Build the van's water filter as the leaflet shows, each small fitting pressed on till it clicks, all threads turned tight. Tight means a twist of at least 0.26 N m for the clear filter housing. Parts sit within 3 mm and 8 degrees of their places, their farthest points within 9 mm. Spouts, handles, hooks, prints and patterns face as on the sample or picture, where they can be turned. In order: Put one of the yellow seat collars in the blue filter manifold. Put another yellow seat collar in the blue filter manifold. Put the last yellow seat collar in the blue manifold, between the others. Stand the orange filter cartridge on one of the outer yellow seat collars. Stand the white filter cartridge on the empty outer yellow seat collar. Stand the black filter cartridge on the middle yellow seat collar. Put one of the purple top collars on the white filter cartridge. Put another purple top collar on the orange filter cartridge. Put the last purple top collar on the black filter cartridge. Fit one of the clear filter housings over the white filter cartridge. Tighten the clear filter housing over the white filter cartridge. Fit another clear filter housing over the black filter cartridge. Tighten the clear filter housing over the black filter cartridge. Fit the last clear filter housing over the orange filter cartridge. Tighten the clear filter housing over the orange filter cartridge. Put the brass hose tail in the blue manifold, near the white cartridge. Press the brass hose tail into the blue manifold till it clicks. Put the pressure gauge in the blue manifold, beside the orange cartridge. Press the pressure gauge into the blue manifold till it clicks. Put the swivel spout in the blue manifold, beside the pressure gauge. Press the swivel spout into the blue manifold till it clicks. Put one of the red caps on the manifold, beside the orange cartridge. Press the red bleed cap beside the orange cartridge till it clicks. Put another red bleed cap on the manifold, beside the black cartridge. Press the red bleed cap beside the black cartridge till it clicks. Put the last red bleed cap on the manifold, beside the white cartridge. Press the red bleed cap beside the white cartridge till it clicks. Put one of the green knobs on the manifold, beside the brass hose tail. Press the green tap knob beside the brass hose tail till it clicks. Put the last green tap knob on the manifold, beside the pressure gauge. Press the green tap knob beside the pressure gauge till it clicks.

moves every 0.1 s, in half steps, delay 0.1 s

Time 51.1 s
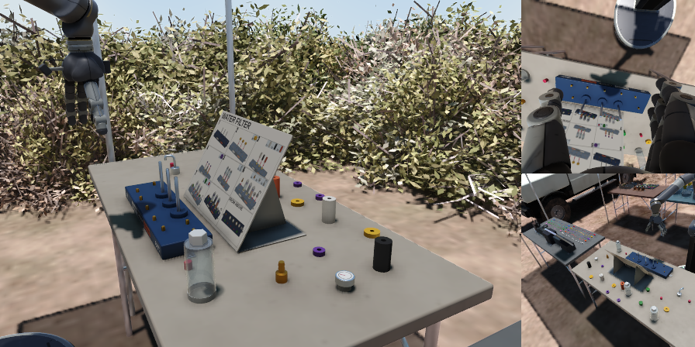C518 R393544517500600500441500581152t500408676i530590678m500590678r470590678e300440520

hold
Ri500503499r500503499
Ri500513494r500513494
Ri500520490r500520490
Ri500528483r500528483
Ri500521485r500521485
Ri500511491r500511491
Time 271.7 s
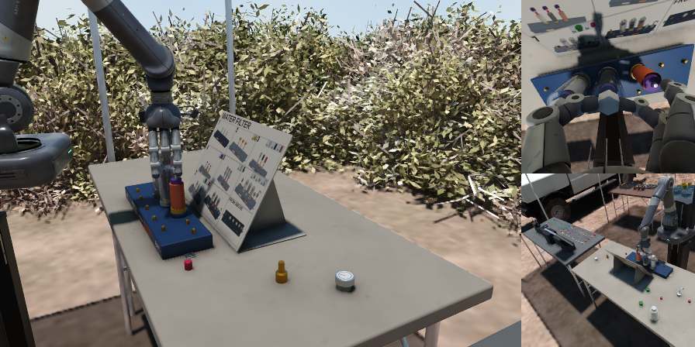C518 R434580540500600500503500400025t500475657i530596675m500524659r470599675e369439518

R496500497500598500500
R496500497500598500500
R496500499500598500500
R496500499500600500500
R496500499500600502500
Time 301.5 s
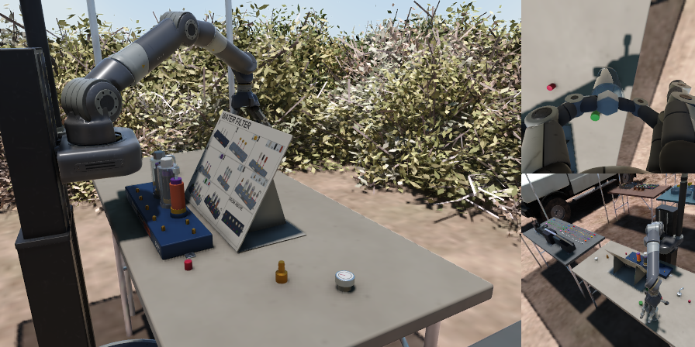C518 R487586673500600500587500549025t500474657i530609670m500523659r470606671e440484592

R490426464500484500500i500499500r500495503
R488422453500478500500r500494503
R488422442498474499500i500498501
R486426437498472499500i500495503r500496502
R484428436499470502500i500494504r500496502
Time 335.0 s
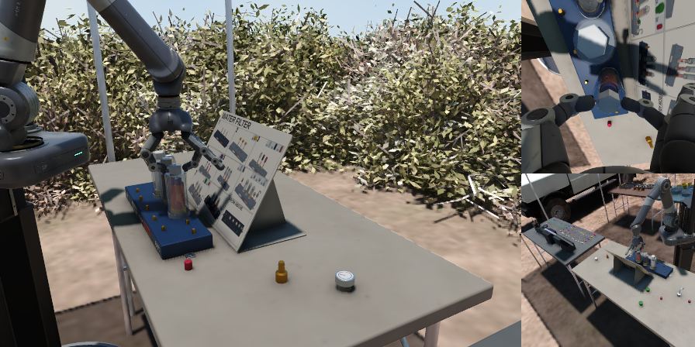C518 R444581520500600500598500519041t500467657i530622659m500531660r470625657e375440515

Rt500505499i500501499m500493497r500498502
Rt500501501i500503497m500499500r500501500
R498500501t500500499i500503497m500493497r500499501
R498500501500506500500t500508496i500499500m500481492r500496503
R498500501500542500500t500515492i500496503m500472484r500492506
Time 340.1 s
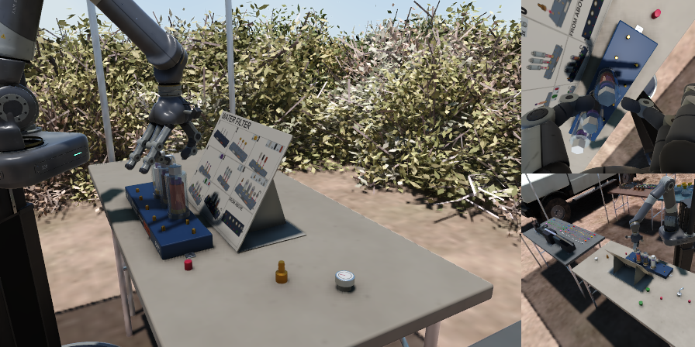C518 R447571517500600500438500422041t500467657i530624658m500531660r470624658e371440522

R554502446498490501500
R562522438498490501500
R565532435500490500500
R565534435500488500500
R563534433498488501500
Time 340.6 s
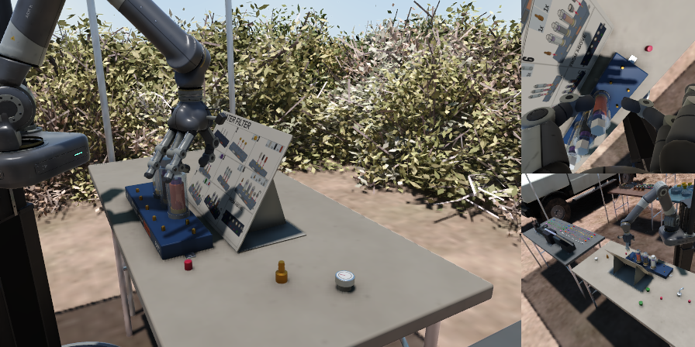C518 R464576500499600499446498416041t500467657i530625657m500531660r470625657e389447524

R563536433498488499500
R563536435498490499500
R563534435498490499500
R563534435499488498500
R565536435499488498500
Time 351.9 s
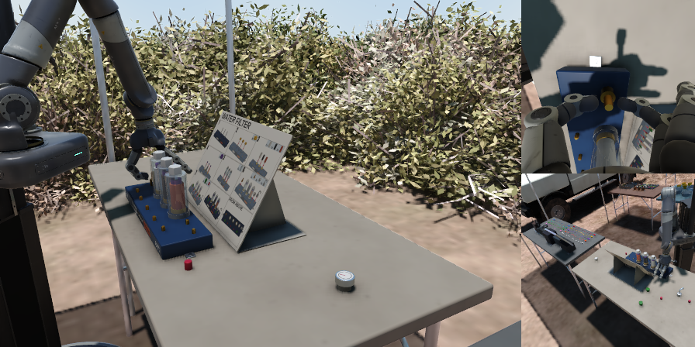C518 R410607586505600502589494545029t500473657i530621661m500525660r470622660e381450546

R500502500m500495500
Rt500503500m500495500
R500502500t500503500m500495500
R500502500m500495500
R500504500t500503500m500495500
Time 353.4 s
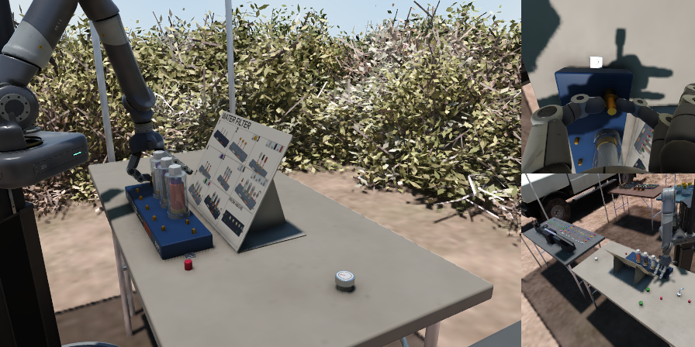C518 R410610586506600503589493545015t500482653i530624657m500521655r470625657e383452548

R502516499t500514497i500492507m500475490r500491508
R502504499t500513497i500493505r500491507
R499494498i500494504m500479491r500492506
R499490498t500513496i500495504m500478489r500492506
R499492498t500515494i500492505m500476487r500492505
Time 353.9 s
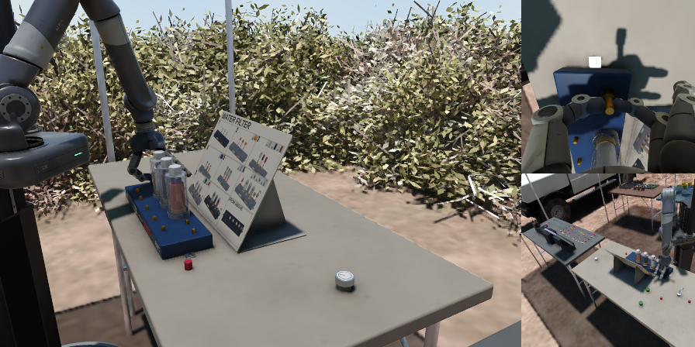C518 R410609586505600502589494545008t500485654i530611668m500516657r470613666e382451547

Rt500515492m500475485r500493505
hold
Rt500516491i500495503m500474483r500496502
Rt500512494i500497502m500479488r500499500
Rt500504498i500500499m500492497r500502499
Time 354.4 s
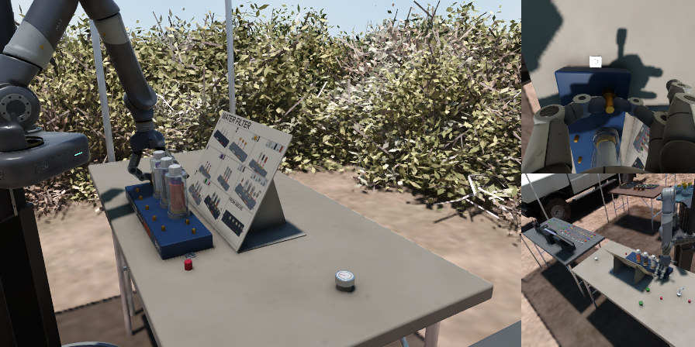C518 R410608586505600502589495545007t500486656i530603673m500516659r470604673e382451547

R502494499t500499500i500503498m500500499
Rt500498500m500502500
Rt500497499m500503499
Rt500496499m500503499
Rt500486501i500509494m500511500r500508494
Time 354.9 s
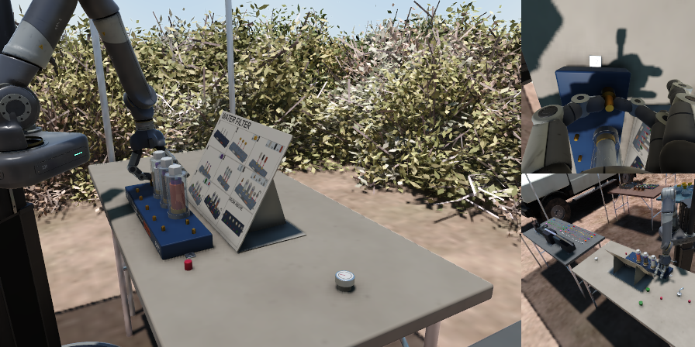C518 R410607586505600502589494545013t500482656i530605671m500519659r470607671e382451546

Rt500487502i500514490m500509501r500507495
Rt500491501i500515489r500508494
Ri500511492r500509492
Ri500506495r500509492
Ri500503497r500508493
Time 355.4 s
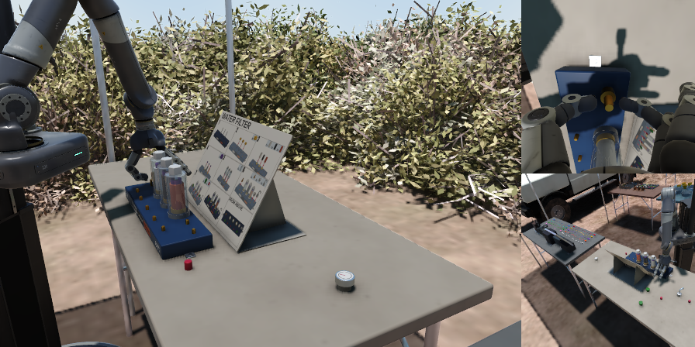C518 R410607586505600502589494545035t500470657i530623659m500528660r470618663e382451546

R498494501t500493501i500502498m500507501
R499482498i500505496r500503498
R503464495500502500500
R510446491500506500500t500497501i500502498
R521434484499510498500
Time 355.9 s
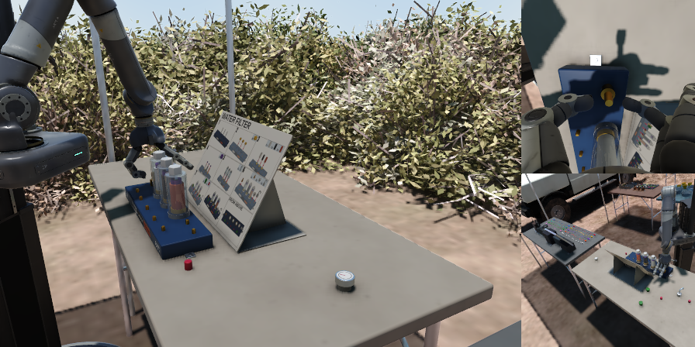C518 R411602585505600502590494544047t500464658i530625657m500534660r470625657e378447541

R530426473498516499500
R540426464498522501500
R549430460498526499500
R555436456496528499500
R555440456496528499500
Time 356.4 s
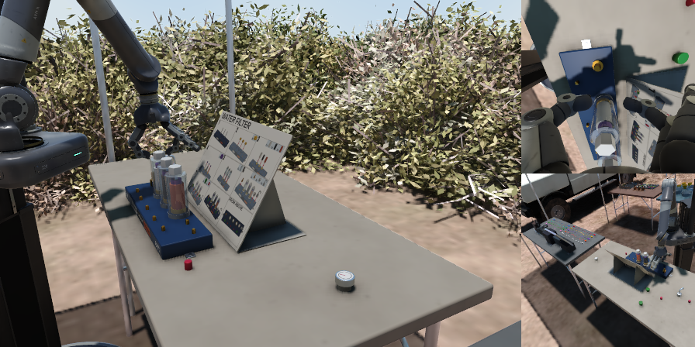C518 R421582577507600500596493526049t500462659i530624657m500535661r470625657e369440528

R556444454496530499500
R559450451496532499500
R561456451496532499500
R563464448494532500500
R564468446494532500500
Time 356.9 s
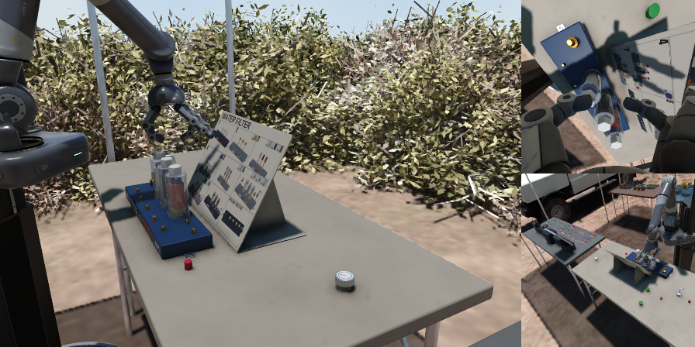C518 R437568563507600495600493496049t500462659i530624657m500535661r470625657e368439523

R564470446496534499500
R565470448496534499500
R565468448494534500500
R565470448494532500500
R566470445496532501500
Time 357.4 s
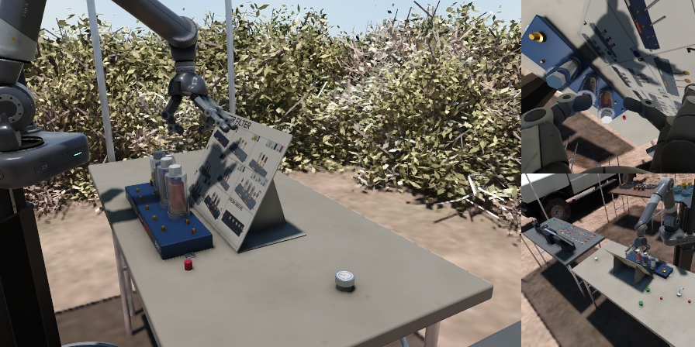C518 R455559548504599488593492465049t500462659i530624657m500535661r470625657e375441523

R564470446496534501500
R565470448496534501500
R565470448496534501500
R567470447494532502500e544522511
R566468445494532502500e549526512
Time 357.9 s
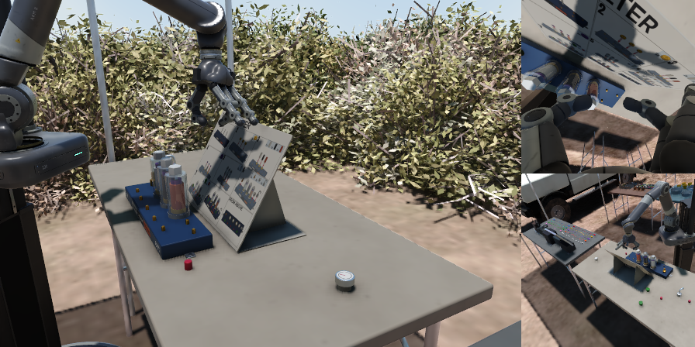C518 R473550533498599485577492436049t500462659i530624657m500535661r470625657e387446525

R565468448496534501500
R564470446496534501500
R566470443496534501500
R566476445497532503500
R564484446497532503500
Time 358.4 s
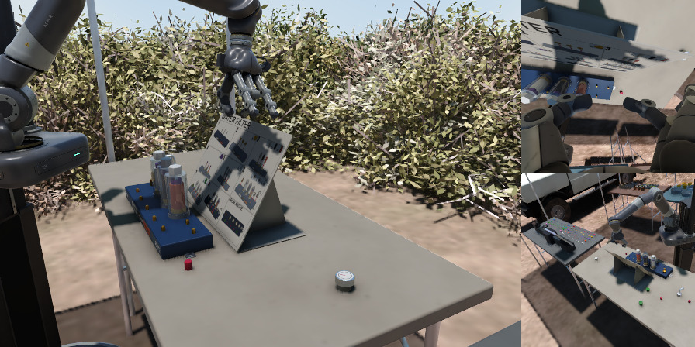C518 R491541518490598483552491415049t500462659i530624657m500535661r470625657e403456525

R561496449499530502500
R552506455498528501500
R541512466498522501500
R527514478498512501500
R513510488500506500500
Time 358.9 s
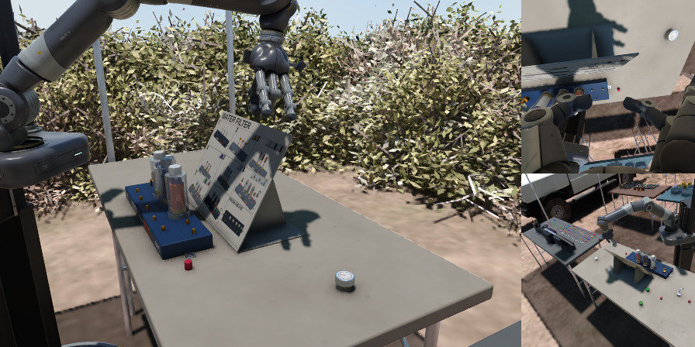C518 R505542506484598485530490405049t500462659i530624657m500535661r470625657e419470521

R505504495
hold
hold
hold
B503500498
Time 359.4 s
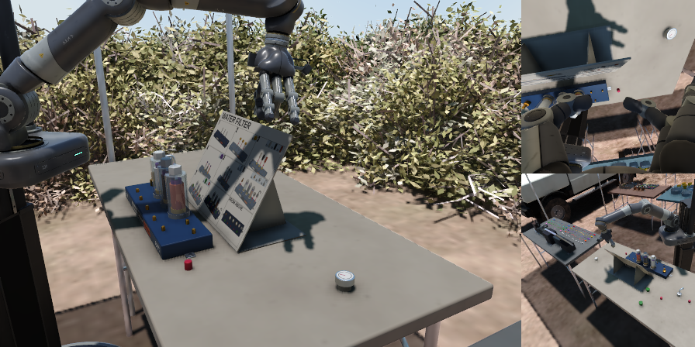C518 R507543505484598485528490405049t500462659i530624657m500535661r470625657e419471521

B513500491
B527500482
B540499473
B550498465
R501502496 B556498462
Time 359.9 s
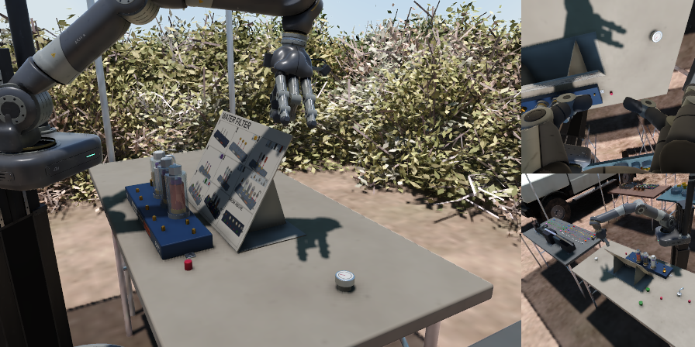C518 R521543486483598486520490403049t500462659i530624657m500535661r470625657e435471509

B559498462
R500500500 B558498461
B553498464
B545499470
B535499477
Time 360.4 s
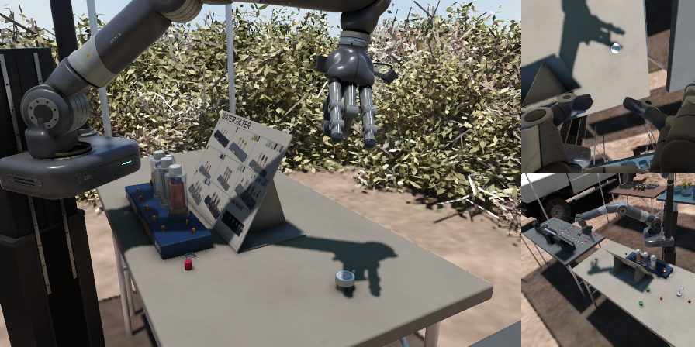C518 R544543450481598489507491401049t500462659i530624657m500535661r470625657e462471484

B522499485
R497498504
hold
hold
hold
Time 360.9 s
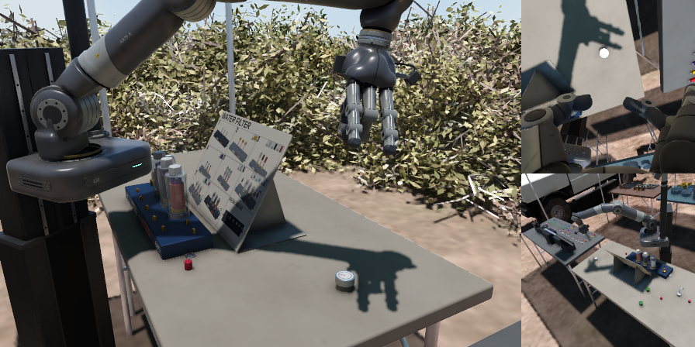C518 R547542444481598490504490401049t500462659i530624657m500535661r470625657e467471480

hold
hold
hold
hold
hold
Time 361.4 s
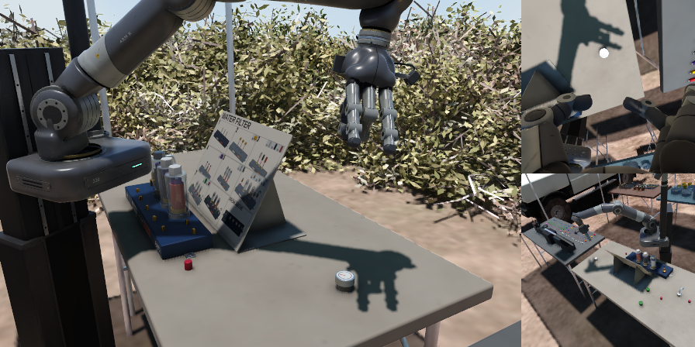C518 R548543443481598490504490401049t500462659i530624657m500535661r470625657e467471480

hold
R499508498
R500520496
R499540494500502500500
R498562497
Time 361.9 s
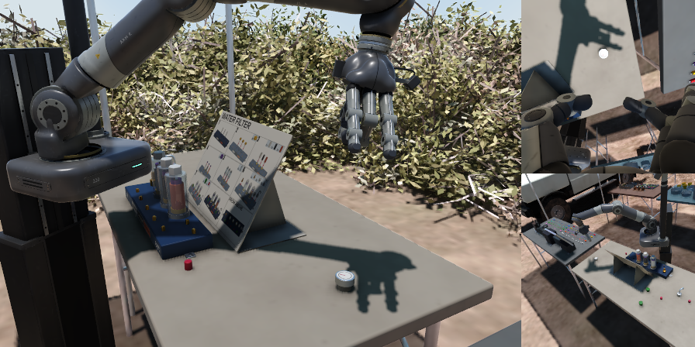C518 R548548443481598490504490401049t500462659i530624657m500535661r470625657e467472479

R498584497
R499598498
R500604500
R500606500
R500606500
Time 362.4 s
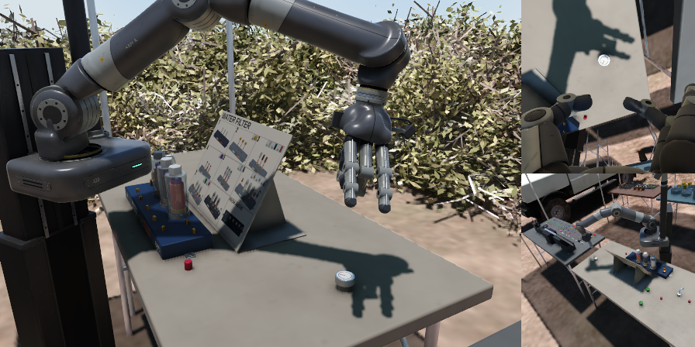C518 R547574442480597490503490401049t500462659i530624657m500535661r470625657e472478479

R500604500
R500592500
R500576500
R500554500
R500536500
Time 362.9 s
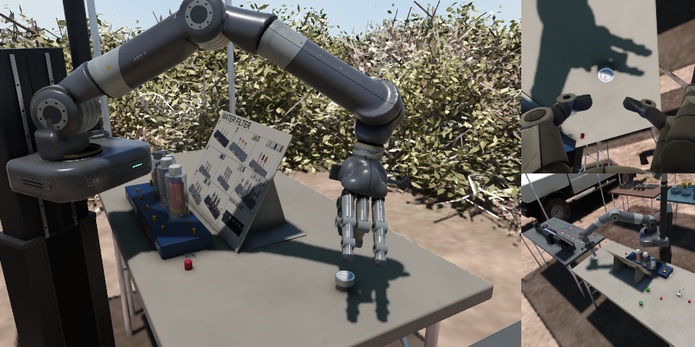C518 R547598442480597490503490401049t500462659i530624657m500535661r470625657e477487478

R500516500
hold
R500498500
hold
R500498500500502500500
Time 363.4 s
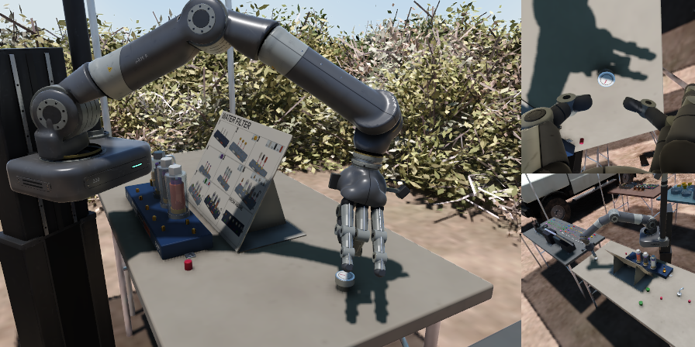C518 R548600442481598490503490401049t500462659i530624657m500535661r470625657e478488478

R500494500500506500500
R500490500500512500500
R499488498500524500500
R499492498500536500500
R499504498500544500500
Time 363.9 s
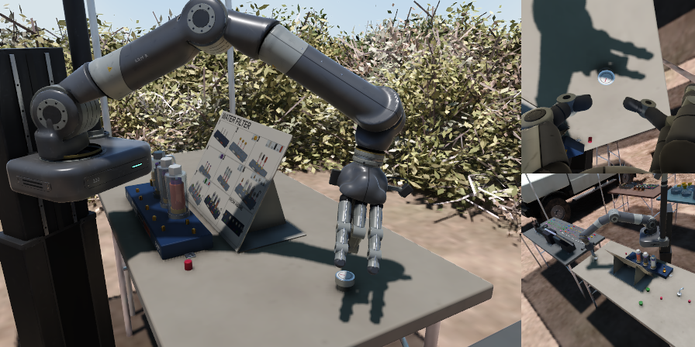C518 R547598442479598494485490402049t500462659i530624657m500535661r470625657e478489478

R499520498500548500500
R499538498500548500500
R499548498500546500500
R499548498500542500500
R501540497500534500500
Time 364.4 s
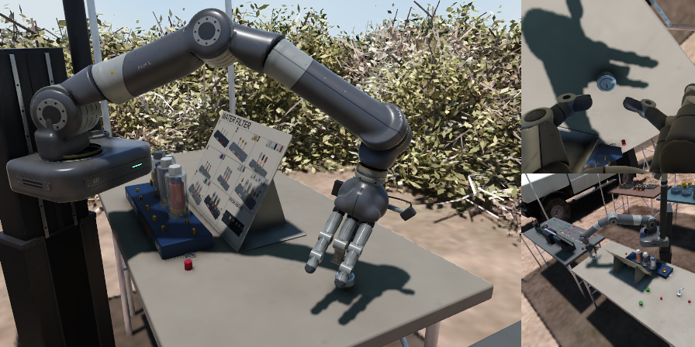C518 R547608442478597503444490418049t500462659i530624657m500535661r470625657e481497476

R499530498500524500500
R497520499502516499500
hold
R500500500499502498500
hold
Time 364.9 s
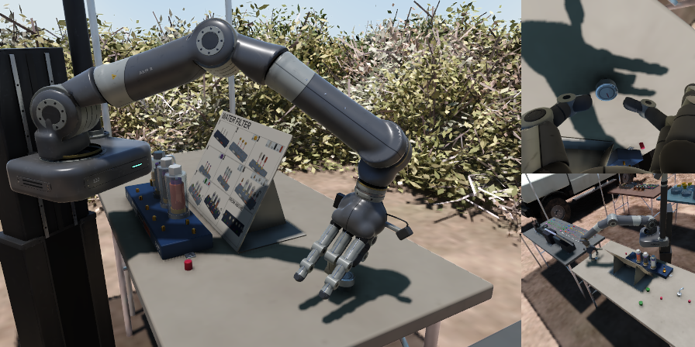C518 R547612442479598506433490426049t500462659i530624657m500535661r470625657e482499474

R500500500
R499502498
R500512500
R501522502
R501526502
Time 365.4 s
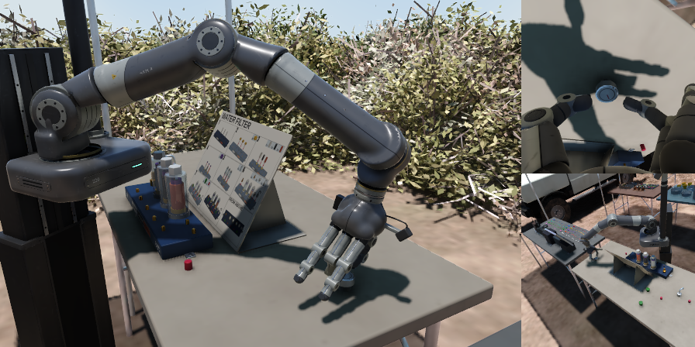C518 R547615442479598506433490426049t500462659i530624657m500535661r470625657e483501474

R500528500
R499524498
R500516500
R500508500
hold
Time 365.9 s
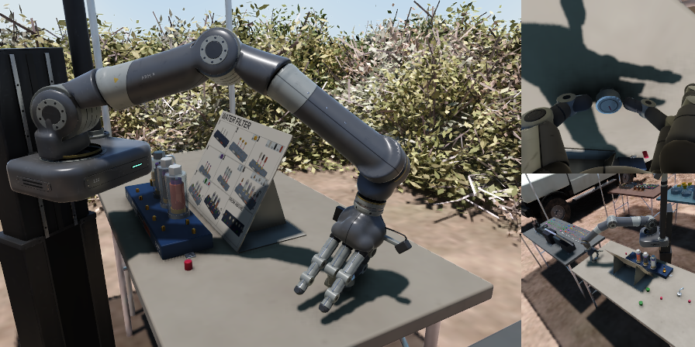C518 R547620442479598506433490426049t500462659i530624657m500535661r470625657e484504474

hold
Rt500504499m500496499
Rt500512499m500489499
Rt500505499i500498502m500493498r500498501
Rt500500499i500500499m500498500r500499500
Rt500506498i500498502m500491497r500499501
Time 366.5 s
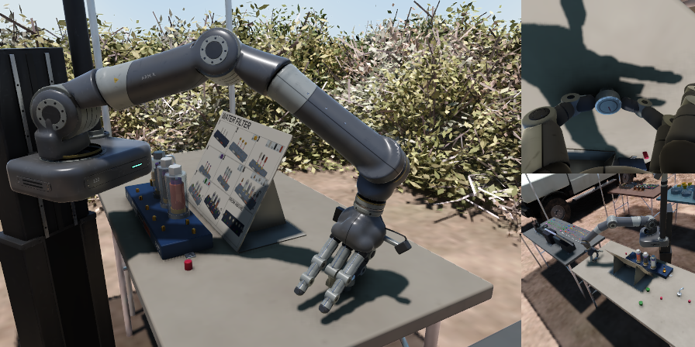C518 R547620442479598506433490426038t500467658i530623658m500529660r470623658e484504474

Rt500514494i500495504m500480491r500495504
Rt500520491i500492506m500472484r500492506
Rt500519491i500492506m500472485r500492506
R500498500t500519491i500492506m500472485r500492506
R500488500i500492505r500492505
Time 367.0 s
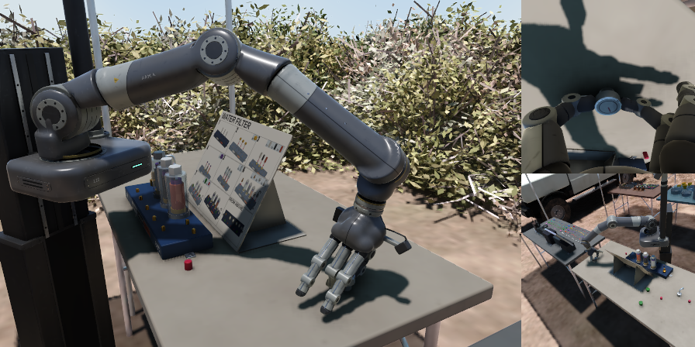C518 R547620442479598506433490426034t500470657i530614665m500527659r470615665e484504474

R500474500i500492505r500492505
R498456501i500492505r500492505
R498436501i500492505r500492505
R500420500i500492505r500492505
R500410500i500492504r500491504
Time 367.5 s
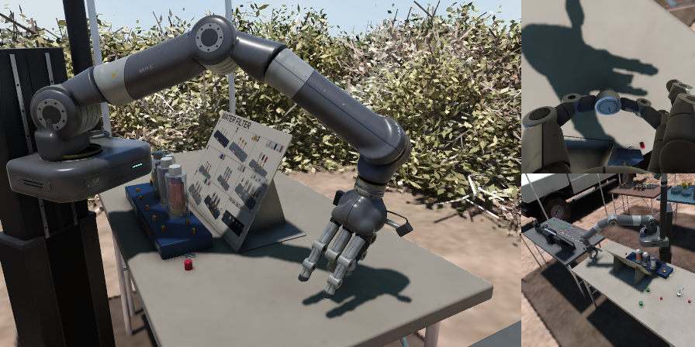C518 R547606442480598506433491426034t500470657i530602673m500527659r470602673e481496475

R499406498
R499406498
R500408500i500497501r500498501
R501410502
R500418500501500502500
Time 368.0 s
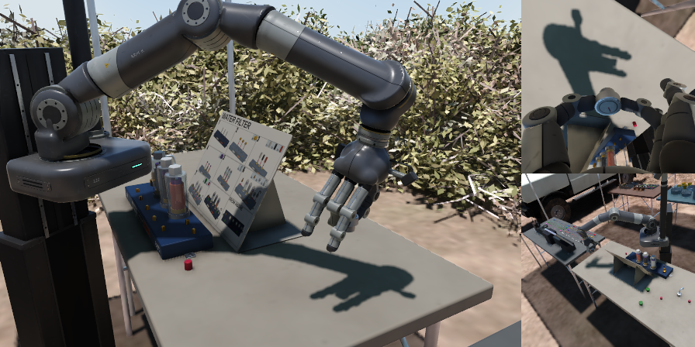C518 R547581442480598506433491426034t500470657i530595676m500527659r470595676e475484477

R500430500
R500452500
R500470500
R499486498
hold
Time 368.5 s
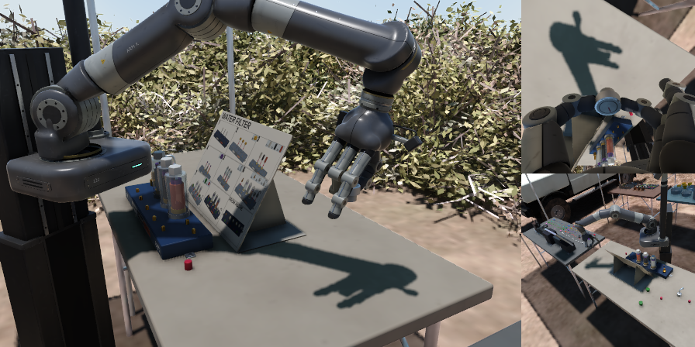C518 R547569442479598506433490426034t500470657i530595676m500527659r470594676e473480476

R500500500
hold
B499500500
B495500500
B487500500
B477500499
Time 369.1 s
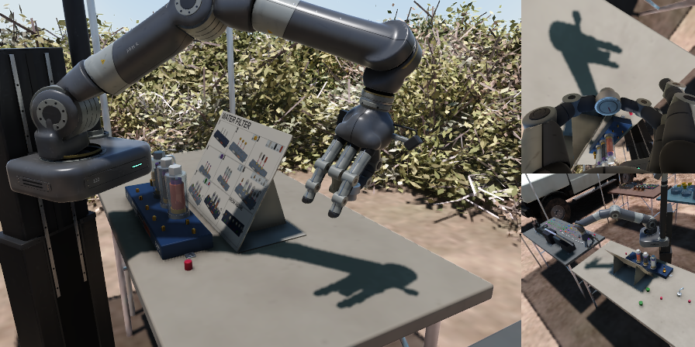C518 R547569444479597506434490426034t500470657i530595676m500527659r470594676e471481479

B468500494
B460501492
B452501492
B446502495
B441502497
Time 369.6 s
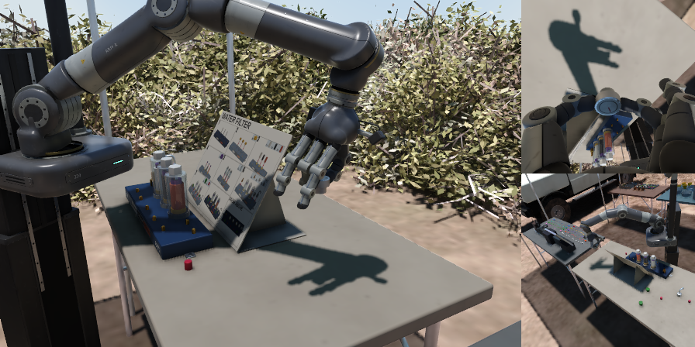C518 R528569456479597506435490425034t500470657i530595676m500527659r470594676e451481491

B437502499
B434502501
B433502503
B433502505
B434502506
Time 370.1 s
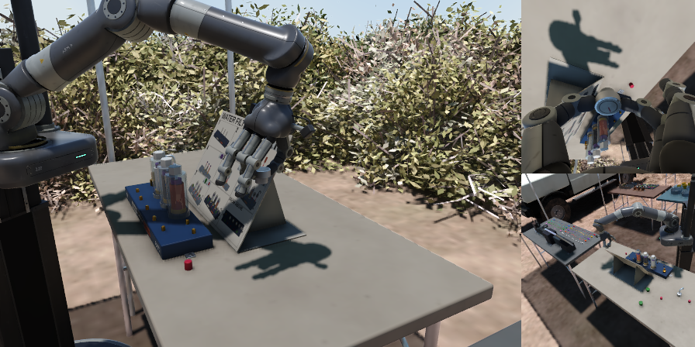C518 R496569474479598506435490425034t500470657i530595676m500527659r470594676e418481508

B436501507
B440501508
B446501506
B453501505
B460501505
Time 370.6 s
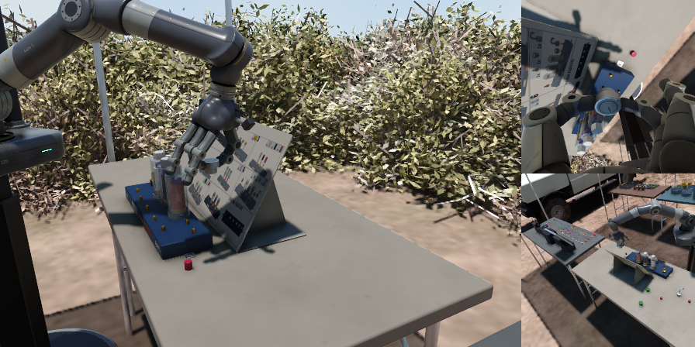C518 R468569491479598505436490424034t500470657i530595676m500527659r470594676e390481524

B468501505
B476501505
B486501504
hold
hold
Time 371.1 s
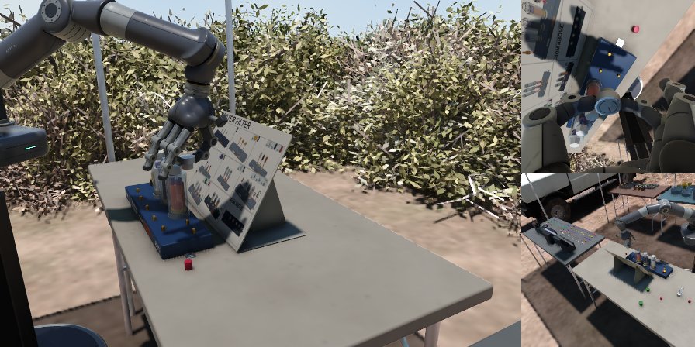C518 R456568500479598505437490423034t500470657i530595676m500527659r470594676e380481530

hold
hold
hold
hold
hold
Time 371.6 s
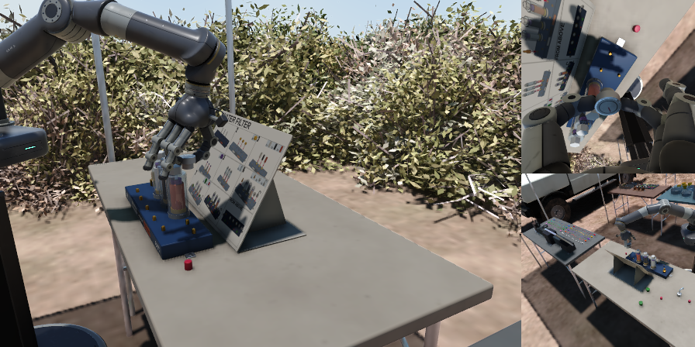C518 R456569499479598505437490423034t500470657i530595676m500527659r470594676e381481530

hold
R498498501 B500500500
R495496507
R490494516500502500500
R485502523500504500500
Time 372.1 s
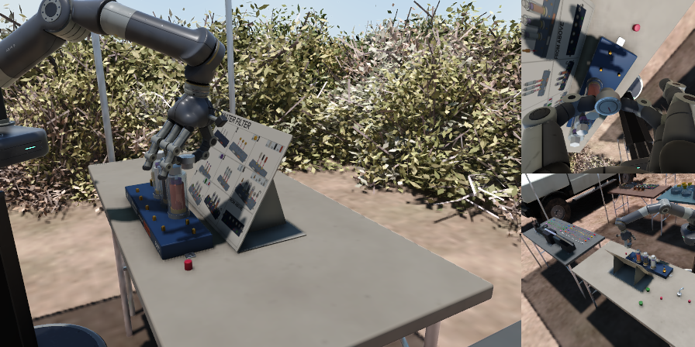C518 R455568501479598505437490423034t500470657i530595676m500527659r470594676e380479531

R483520524
R485546519500502500500
R489570514500502500500
R495590507
R498598501
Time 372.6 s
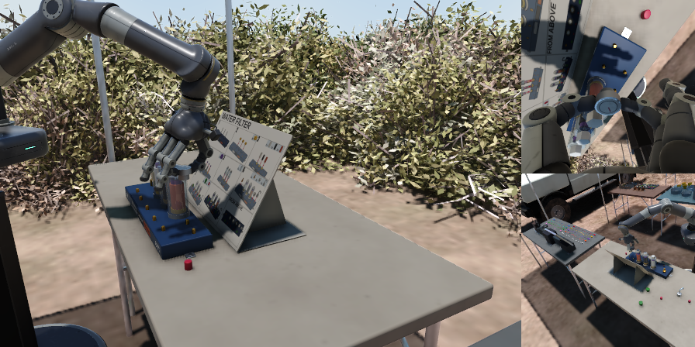C518 R452583506479598506435490424034t500470657i530595676m500527659r470594676e381480534

R499592498
R499578498
R500554500
R500532500
R500514500
